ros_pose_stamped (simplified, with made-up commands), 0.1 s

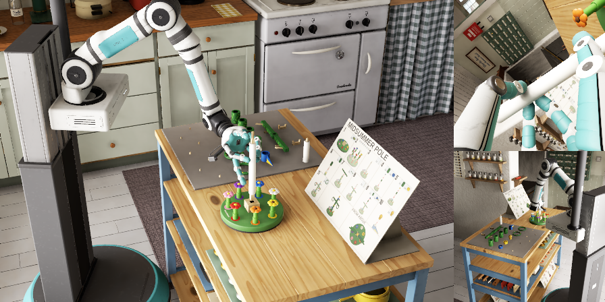R 654 -207 1018, 56 -82 -11, 82 57 0, 18, tips 0 -19 146, 89 -29 145, 10 13 145, -10 13 146, -89 -29 145. Base. Camera 740 -1981 2073, -8 86 -50, 100 9 -1
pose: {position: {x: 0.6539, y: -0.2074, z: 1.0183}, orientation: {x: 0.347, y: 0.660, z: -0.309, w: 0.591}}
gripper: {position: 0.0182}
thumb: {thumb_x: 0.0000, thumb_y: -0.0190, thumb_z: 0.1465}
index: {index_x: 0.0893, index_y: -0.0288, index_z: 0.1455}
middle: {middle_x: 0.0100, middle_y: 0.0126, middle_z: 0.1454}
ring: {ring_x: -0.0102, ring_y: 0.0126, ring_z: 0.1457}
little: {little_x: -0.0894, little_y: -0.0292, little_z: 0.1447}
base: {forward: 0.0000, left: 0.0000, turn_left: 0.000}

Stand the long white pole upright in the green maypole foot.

pose: {position: {x: 0.6541, y: -0.2077, z: 1.0135}, orientation: {x: 0.347, y: 0.660, z: -0.309, w: 0.590}}
gripper: {position: 0.0028}
thumb: {thumb_x: 0.0000, thumb_y: 0.0021, thumb_z: 0.1335}
index: {index_x: 0.0892, index_y: -0.0287, index_z: 0.1455}
middle: {middle_x: 0.0144, middle_y: -0.0014, middle_z: 0.1401}
ring: {ring_x: -0.0148, ring_y: -0.0013, ring_z: 0.1404}
little: {little_x: -0.0891, little_y: -0.0291, little_z: 0.1448}
base: {forward: -0.0001, left: -0.0001, turn_left: 0.000}
